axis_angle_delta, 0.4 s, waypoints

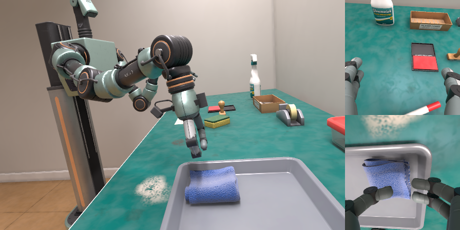R 603 -614 76, 16 -8 -98, 1 100 -8, 27, tips 0 -23 129, 12 21 130, -12 21 131. L 541 238 182, 74 0 -67, 0 -100 0, 126, tips 0 75 145, 12 -74 147, -12 -74 147. Camera 647 -1089 282, -19 96 -22, 98 16 -13

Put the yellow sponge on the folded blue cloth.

right position: 0.2 1.2 0.2; rotation: 0.27 -0.18 0.94 1.3; gripper: 3.8; thumb: 0.0 -0.8 0.0; index: 0.0 0.9 0.0; middle: 0.0 0.8 0.0
left position: 0.0 0.0 0.0
